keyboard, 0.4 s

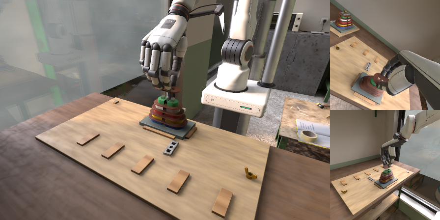R 15 209 572, -1 100 -2, -52 -2 -85, 24, tips 20 42 177, 30 85 178, 6 89 179, -18 81 173, -39 83 155. Base. Camera 380, 1 47 88, 100 -1 0

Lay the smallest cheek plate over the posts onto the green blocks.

> f9 s2 i1 x15
